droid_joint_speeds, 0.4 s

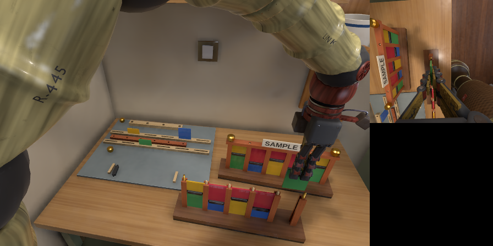R joints 17 12 25 83 0 59 -136, 602 -176 1060, 0 0 -100, -87 -49 0, 4. Torso joints 217. Base. Camera 119 -228 1490, 61 55 -57, 66 -75 -2

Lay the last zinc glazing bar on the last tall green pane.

[0.00, 0.02, 0.02, 0.01, 0.00, -0.05, 0.00, 1.00, 0.000, 0.000, 0.000, 0.000]
